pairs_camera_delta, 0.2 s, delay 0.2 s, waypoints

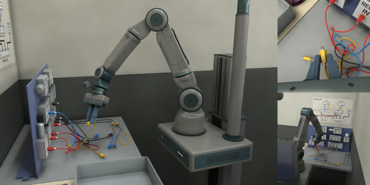R -221 128 1181, -25 95 -21, -85 -11 52, 14. Base. Camera 555, -1 -97 -23

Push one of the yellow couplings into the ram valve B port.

position x=-63 y=-77 z=+24 rotation rx=+0.4 ry=+29.6 rz=+7.3 grip=-14 | base forward=+0 left=+0 turn_left=+0.0
